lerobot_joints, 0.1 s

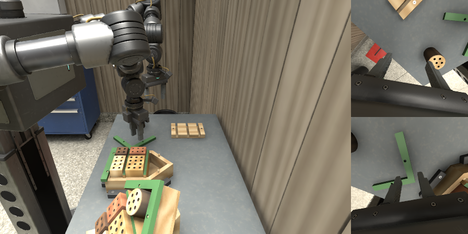R joints 101 -19 -114 102 -61 5 -22, 357 88 912, 0 0 -100, 79 -62 0, 36. L joints 112 46 -120 135 -70 2 -50, 390 301 980, 0 0 -100, -72 -70 0, 76. Torso joints 767. Base. Camera 590 -610 1392, -10 87 -48, 99 12 1
{"right_j1.pos": 101.4, "right_j2.pos": -18.6, "right_j3.pos": -114.3, "right_j4.pos": 101.9, "right_j5.pos": -60.6, "right_j6.pos": 5.0, "right_j7.pos": -22.4, "right_grip.pos": 33, "left_j1.pos": 112.4, "left_j2.pos": 46.1, "left_j3.pos": -119.9, "left_j4.pos": 135.0, "left_j5.pos": -69.8, "left_j6.pos": 1.6, "left_j7.pos": -50.5, "left_grip.pos": 69, "t1.pos": 767.2, "forward.pos": 0.0, "left.pos": 0.0, "turn_left.pos": 0.0}

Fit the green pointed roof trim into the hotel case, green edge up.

{"right_j1.pos": 100.2, "right_j2.pos": -19.4, "right_j3.pos": -115.4, "right_j4.pos": 100.3, "right_j5.pos": -60.2, "right_j6.pos": 4.5, "right_j7.pos": -24.2, "right_grip.pos": 33, "left_j1.pos": 112.3, "left_j2.pos": 46.1, "left_j3.pos": -119.9, "left_j4.pos": 135.1, "left_j5.pos": -69.8, "left_j6.pos": 1.5, "left_j7.pos": -50.4, "left_grip.pos": 69, "t1.pos": 767.3, "forward.pos": 0.2, "left.pos": 0.0, "turn_left.pos": 0.0}
